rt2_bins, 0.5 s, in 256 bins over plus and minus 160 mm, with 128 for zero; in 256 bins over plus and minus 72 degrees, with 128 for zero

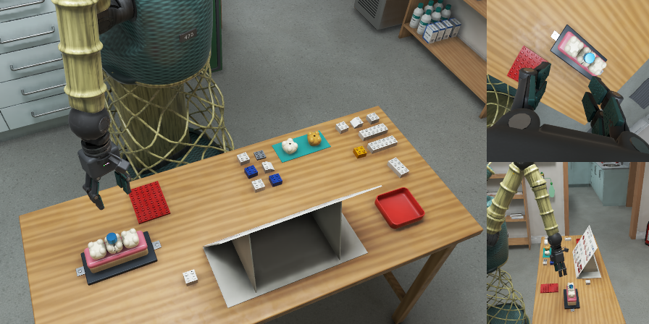R 480 -436 213, 10 -6 -99, 7 -99 7, 65. Base. Camera 1241 -627 1204, -49 40 -77, 62 78 1

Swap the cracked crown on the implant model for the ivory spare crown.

0 127 127 128 127 128 127 106 144 128 132
